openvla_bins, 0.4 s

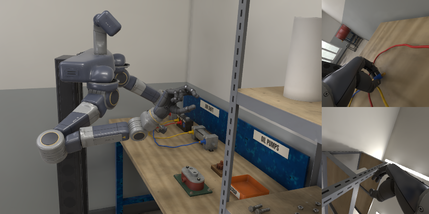R 109 -20 1080, 79 1 -61, 20 -95 24, 26, tips 15 27 124, 24 68 125, 7 68 125, -10 40 66, -21 39 60. L -43 115 2170, -3 99 14, 100 3 2, 9, tips 15 -35 124, 24 -58 125, 6 -58 125, -10 -40 61, -21 -40 55. Base. Camera 745, 3 -96 -28

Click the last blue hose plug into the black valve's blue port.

128 128 128 128 128 128 68 128 128 128 128 128 128 128 128 128 128 128 128 128 128 128 136 75 100 151 166 137 0 128 128 129 128 128 128 128 128 128 128 128 126 128 128 126 128 128 128
